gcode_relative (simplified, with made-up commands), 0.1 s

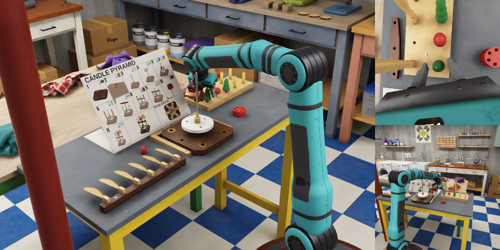R 722 -223 67, 12 -45 -88, -97 -26 0, 47. Base. Camera -463 1129 904, 61 -63 -48, -73 -68 -3

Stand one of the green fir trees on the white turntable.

G91 G1 X-0.3 Y0.1 Z-0.4 A0.0 B0.0 C0.0 S7.1
